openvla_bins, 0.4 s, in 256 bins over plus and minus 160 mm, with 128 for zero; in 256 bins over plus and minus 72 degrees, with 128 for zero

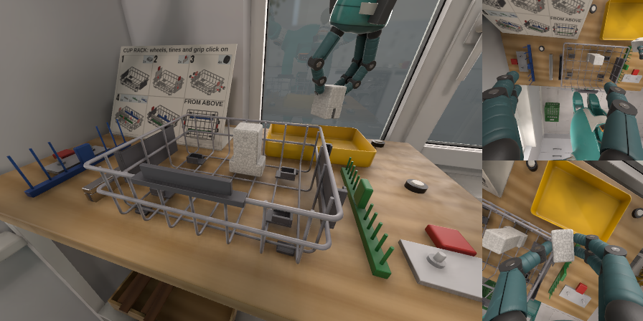R 175 -145 344, -5 71 70, 97 -13 21, 29, tips 0 -23 145, 12 23 146, -12 23 146. L -159 -365 252, 0 87 50, 96 14 -24, 126, tips 0 75 145, 12 -74 147, -12 -74 147. Base. Head 16 30. Camera 232, 0 -86 -50

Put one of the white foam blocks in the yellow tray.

166 172 194 133 157 146 27 128 129 128 128 127 128 128 127 128 128 128 128 128 128 128 255 128 128 128 128 128 128 128 128 128 128 128 128 128 128
